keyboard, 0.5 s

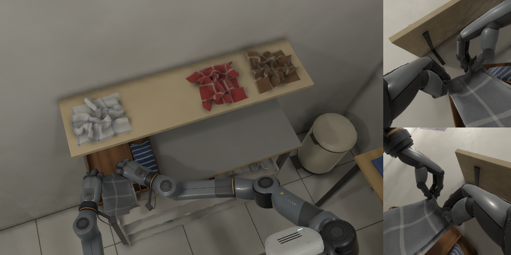R -236 1376 551, -58 75 32, -65 -67 36, 0, tips 17 41 122, 24 56 124, 6 56 124, -13 51 121. L -313 1374 530, -1 74 67, 3 67 -74, 0, tips 17 -40 122, 24 -54 125, 6 -54 124, -13 -49 121. Base. Camera 1501, 2 88 48, 100 -3 0

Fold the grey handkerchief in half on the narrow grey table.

R> d14 r51 s37 i1 j1 L> d12 r52 s36 i1 thumb 0 -1 0
